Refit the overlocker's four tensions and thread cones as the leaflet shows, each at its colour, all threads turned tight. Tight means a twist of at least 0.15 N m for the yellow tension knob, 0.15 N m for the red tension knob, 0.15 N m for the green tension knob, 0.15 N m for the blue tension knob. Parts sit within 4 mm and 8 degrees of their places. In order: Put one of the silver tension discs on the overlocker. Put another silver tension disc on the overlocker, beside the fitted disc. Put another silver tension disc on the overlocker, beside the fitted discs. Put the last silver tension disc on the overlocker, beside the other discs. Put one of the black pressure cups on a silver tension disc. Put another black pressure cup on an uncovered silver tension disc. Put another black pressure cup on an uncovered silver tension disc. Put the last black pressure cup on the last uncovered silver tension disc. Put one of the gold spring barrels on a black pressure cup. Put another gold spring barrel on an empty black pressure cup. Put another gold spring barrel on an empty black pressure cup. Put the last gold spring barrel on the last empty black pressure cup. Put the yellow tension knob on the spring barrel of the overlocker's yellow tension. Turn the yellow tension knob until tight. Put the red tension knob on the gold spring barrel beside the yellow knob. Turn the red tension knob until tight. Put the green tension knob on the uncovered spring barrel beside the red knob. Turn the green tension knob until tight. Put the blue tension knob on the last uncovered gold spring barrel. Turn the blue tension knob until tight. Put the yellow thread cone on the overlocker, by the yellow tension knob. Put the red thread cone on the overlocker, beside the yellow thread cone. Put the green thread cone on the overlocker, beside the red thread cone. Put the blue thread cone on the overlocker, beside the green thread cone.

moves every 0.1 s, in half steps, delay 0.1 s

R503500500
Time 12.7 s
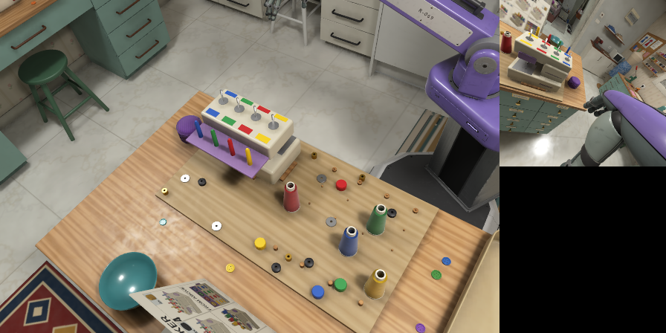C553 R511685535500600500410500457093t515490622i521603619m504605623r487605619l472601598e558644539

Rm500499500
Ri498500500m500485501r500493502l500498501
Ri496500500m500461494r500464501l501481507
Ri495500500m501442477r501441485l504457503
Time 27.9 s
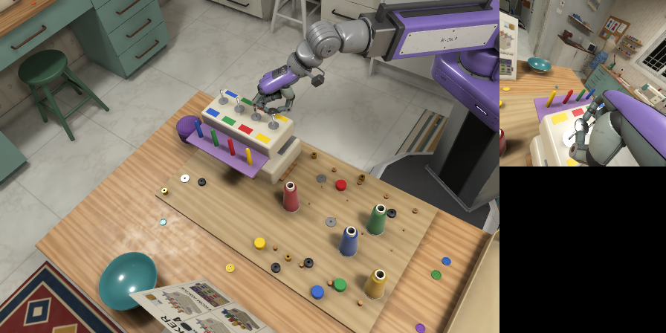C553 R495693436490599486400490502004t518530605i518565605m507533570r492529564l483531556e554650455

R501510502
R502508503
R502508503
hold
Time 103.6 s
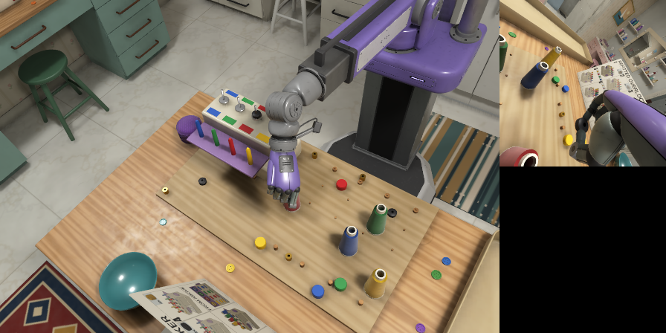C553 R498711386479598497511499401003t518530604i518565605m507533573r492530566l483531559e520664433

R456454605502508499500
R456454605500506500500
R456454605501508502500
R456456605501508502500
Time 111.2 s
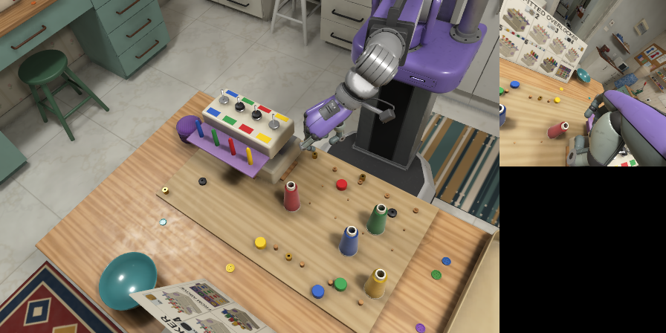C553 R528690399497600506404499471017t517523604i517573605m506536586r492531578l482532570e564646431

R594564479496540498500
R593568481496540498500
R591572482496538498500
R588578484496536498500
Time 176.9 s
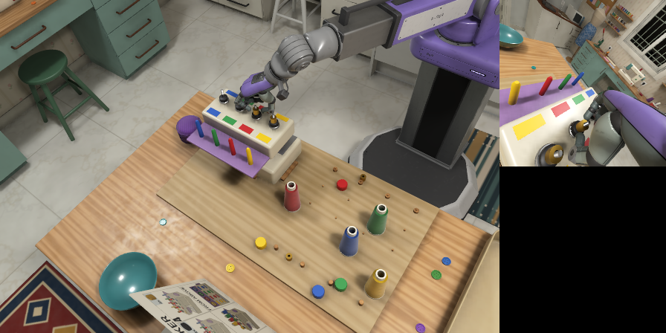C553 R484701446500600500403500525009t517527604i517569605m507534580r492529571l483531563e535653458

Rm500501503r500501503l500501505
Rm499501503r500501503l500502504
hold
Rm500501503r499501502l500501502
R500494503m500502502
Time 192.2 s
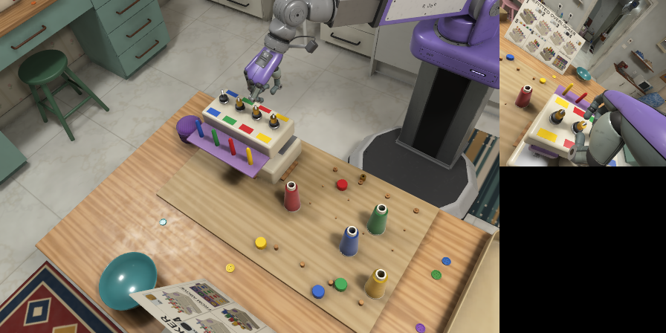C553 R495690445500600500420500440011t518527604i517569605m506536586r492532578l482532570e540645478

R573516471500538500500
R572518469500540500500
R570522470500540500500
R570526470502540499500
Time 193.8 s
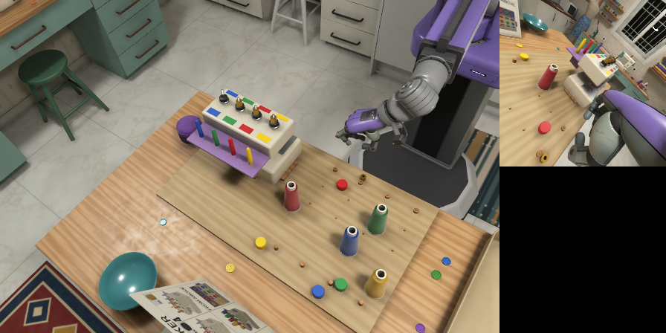C553 R553722420499600500409499542011t518527604i517569605m506536586r492532578l482532570e595671436

R536594491499518498500
R519586496500510497500
R509568498
R504550502
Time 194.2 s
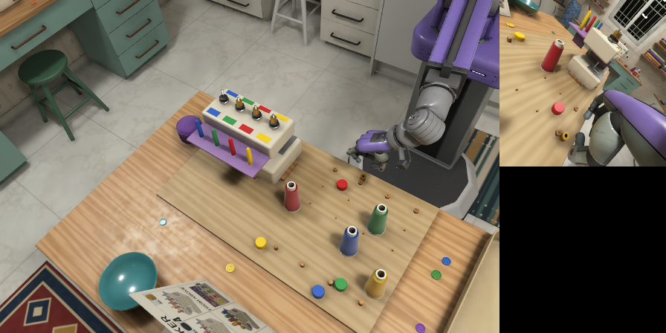C553 R558737419500600500413500549011t518527604i517569605m506536586r492532578l482532570e598682433

R502532503
R500518503500500500500
R500508503
hold
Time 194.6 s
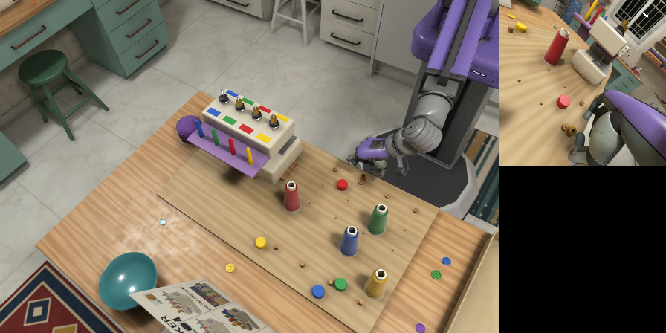C553 R558743419500600500413500549011t518527604i517569605m506536586r492532578l482532570e598688432

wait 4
R498502501
hold
hold
R500500503
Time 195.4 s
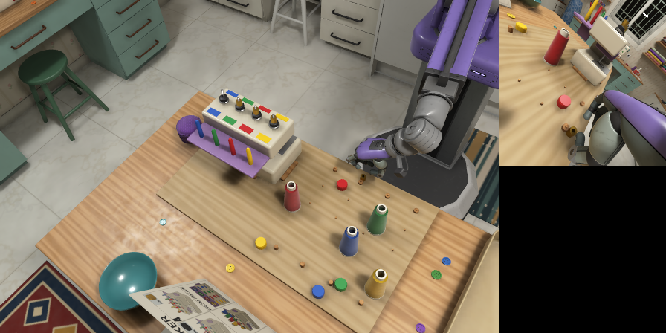C553 R558743419500600500413500549011t518527604i517569605m506536586r492532578l482532570e597688432

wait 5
R500518503
R501536504
R501546504
R500542503
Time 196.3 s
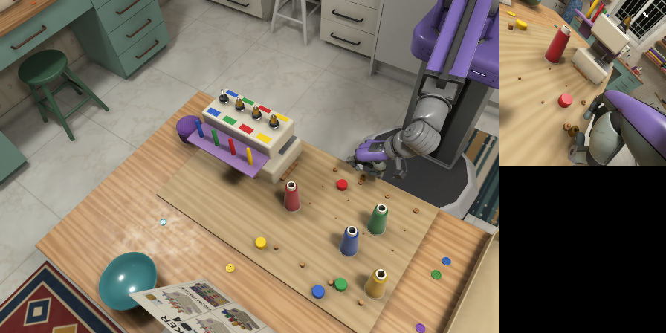C553 R558748419500600500413500549011t518527604i517569605m506536586r492532578l482532570e597693432

R500530503
R500520503
R500512503
hold
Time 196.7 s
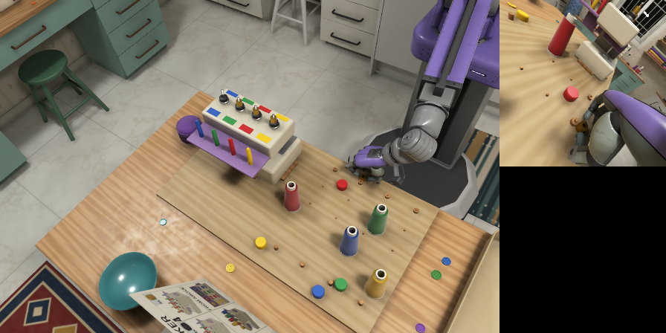C553 R558753419500600500413500549011t518527604i517569605m506536586r492532578l482532570e597696432

R501502502
Rt500502500i500498500
Rt500505500i501495499
hold
Ri501495499
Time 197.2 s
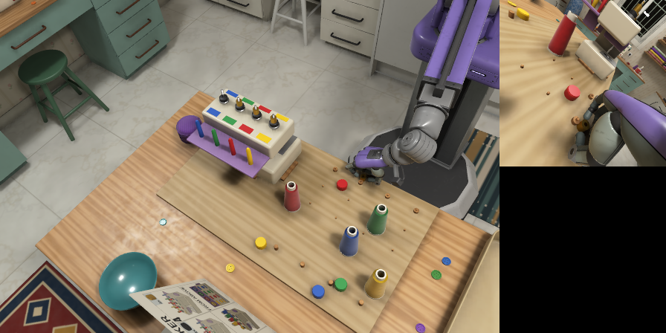C553 R558754419500600500413500549007t518529604i518566605m506536586r492532578l482532570e597697432

Rt500502500i500495499
hold
Rt500502500i500496499
Rt500503500i501496499
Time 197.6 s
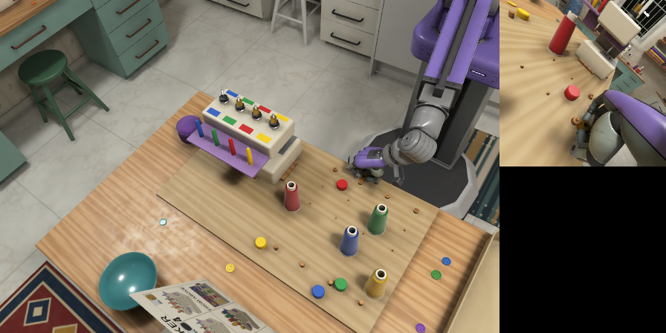C553 R558754419500600500413500549002t518532604i518561604m506536586r492532578l482532570e597697432

Rt500500499i500499499
Rt500502498i500497498m500499498r500499497l501500498
Rt501504497i501495497m500498496r500499496l502499496
Rm500498496
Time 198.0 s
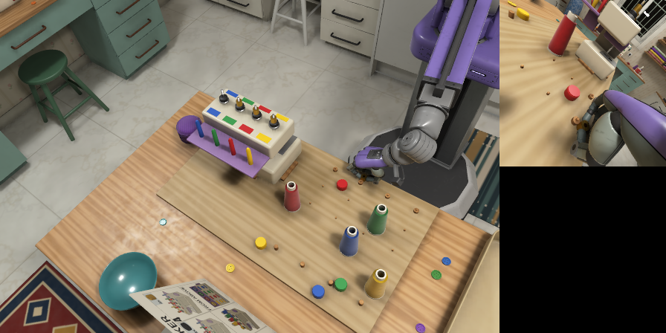C553 R558754419500600500413500549000t518533603i519560604m506536586r492531577l482532569e597697432

Rt500505498i501493497m500498496r500499496l502499496
Rt500505498m500498496r500499496l502499496
Rm500499496r500499496
Rm500499496r500499496l501499496
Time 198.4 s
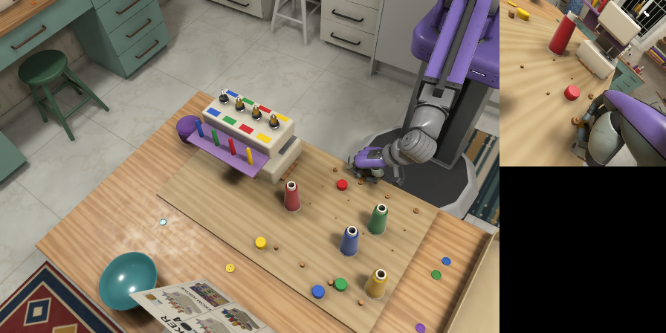C553 R558754419500600500413500549000t518534604i519560604m506534581r492530573l483531565e597697432

Rm500499496r500499496
Rm500499496r500499496l500500497
Rm500499496r500499496
Rm500499496r500499496l500501498
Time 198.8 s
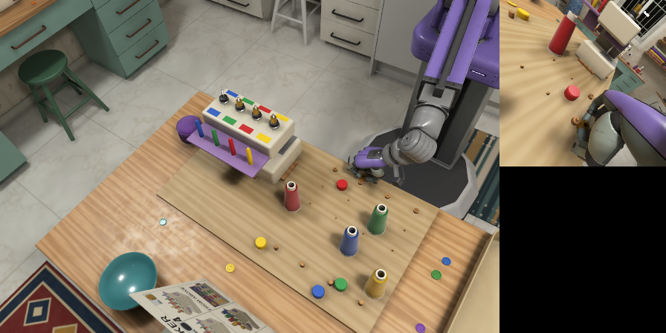C553 R558754419500600500413500549000t518534604i519560604m507532575r492529569l483530560e597697432

R500492503
R500480503m500500497r500500496l500501498
R498460504
R494440505
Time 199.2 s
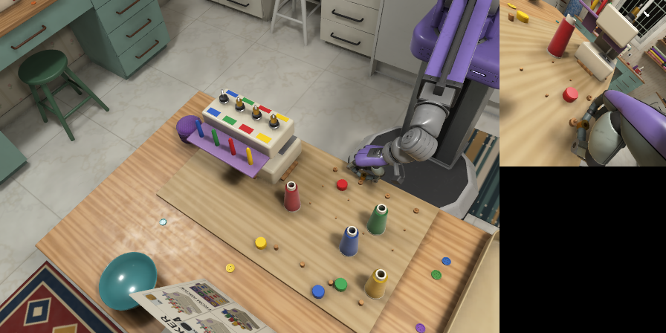C553 R557750419500600500413500549000t518534604i519560604m507532572r492528565l483531557e597693432

R483420510m500501498r499501498
R469408516500498500500
R452402523500494500500
R437404529500494500500
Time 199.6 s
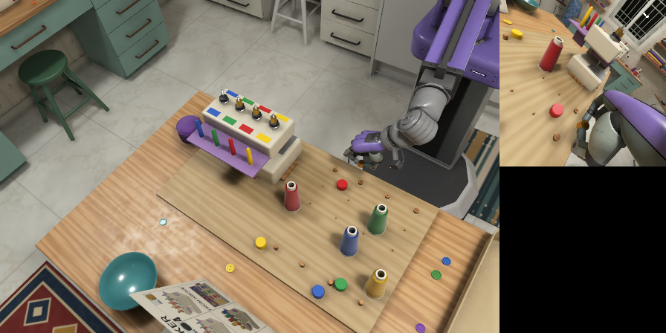C553 R552732421500600500412500548000t518534604i519560604m507533570r492529564l483531557e593679435

R425412536500492500500
R417422539501492502500
R412428543500492503500
R408432544500492503500
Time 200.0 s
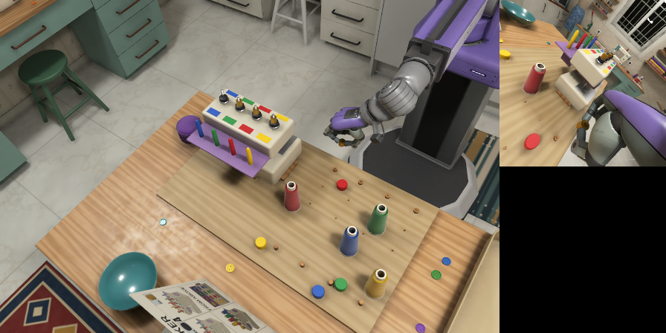C553 R536716428501600500410500543000t518534604i519560604m507533570r492529564l483531557e581666442

R405438546498492501500
R403442547501492502500
R403444547501492502500
R400448547501490502500
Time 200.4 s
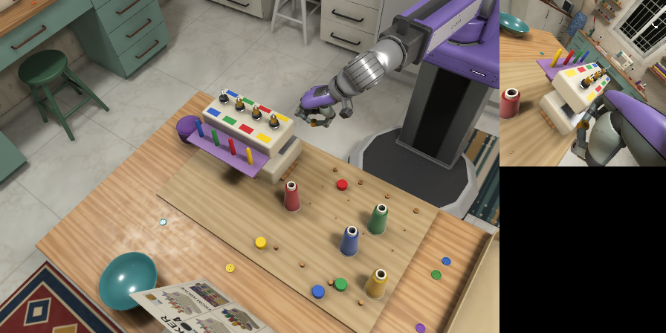C553 R517703437501600500407500538000t518534604i519560604m507533570r492529564l483531557e565656450

R399452548500492503500
R399456548500492503500
R400460550500492503500
R395464551501490502500
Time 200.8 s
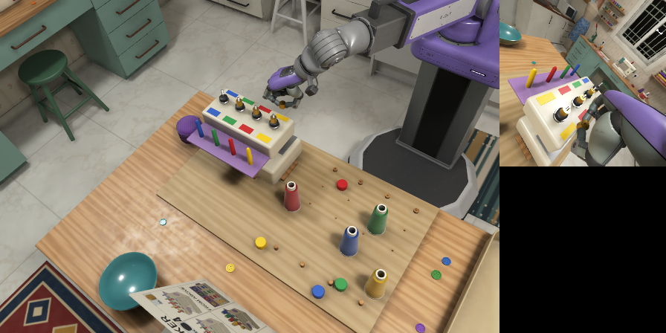C553 R497694447500600500405500532000t518534604i519560604m507533570r492529564l483531557e547648458

R395468551500492500500
R395472551498492501500
R395476551500492503500
R397480549500492503500
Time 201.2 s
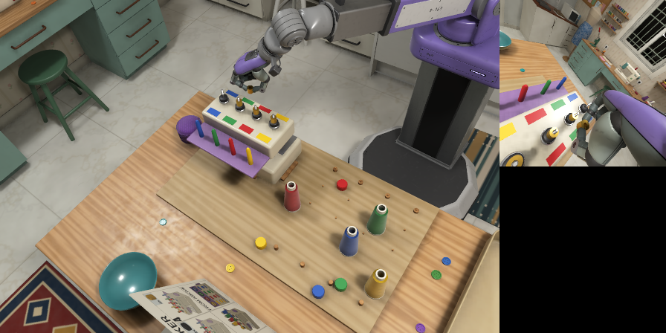C553 R476688457501600500403501526000t518534604i519560604m507533570r492529564l483531557e528642467

R409492543501492502500
R425506536
R455520523500496503500
R481526512
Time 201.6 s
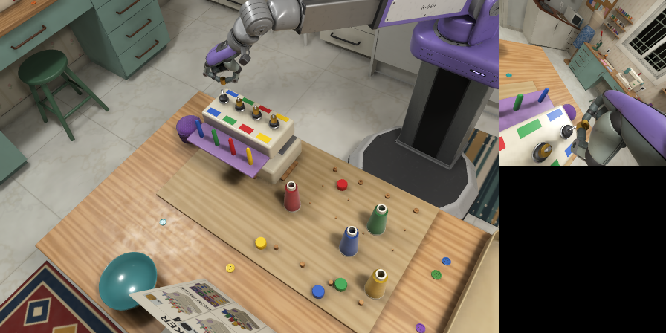C553 R460688464500600501402500522000t518534604i519560604m507533570r492529564l483531557e514642473

R498524504
R501516502
R503508500
hold
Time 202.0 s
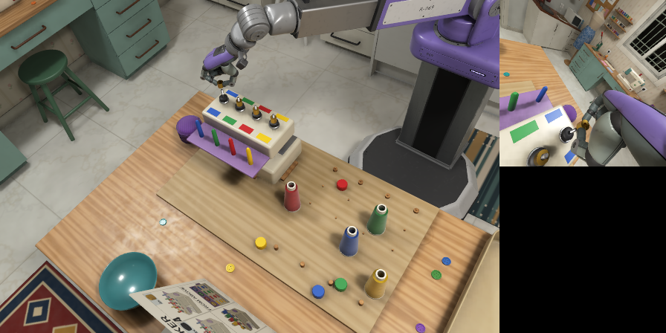C553 R460692465499600500402499522000t518534604i519560604m507533570r492529564l483531557e514645473

hold
R501500502
hold
Rt499505497
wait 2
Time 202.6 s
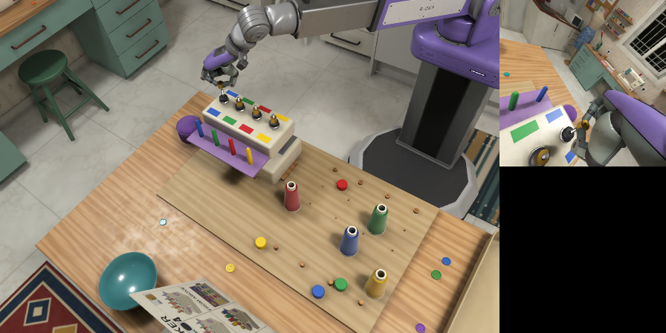C553 R460692464499600500402499522000t518534604i519560604m507533570r492529564l483531557e514645473

hold
hold
hold
R504500502
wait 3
